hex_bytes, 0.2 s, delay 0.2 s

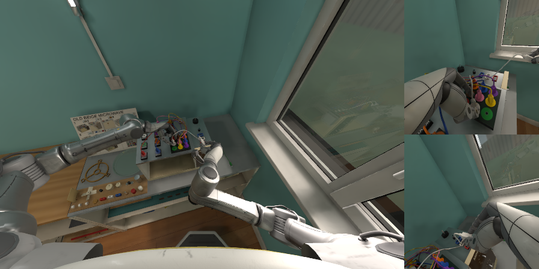R 13 521 393, -44 50 75, 86 0 50, 1, tips 17 38 134, 17 62 135, 7 48 68, -11 47 61. L -166 589 474, 43 87 -22, -50 3 -86, 15, tips 15 -29 134, 17 -73 136, 6 -48 83, -11 -43 71. Base. Head 0 49. Camera 1636, 0 75 66, 100 0 0

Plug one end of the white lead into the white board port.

800800800800800800FFB8008008008008008008008008008008008008137FA7E4800800800DA48008008008008008007FD8057F2800800800800800800800800
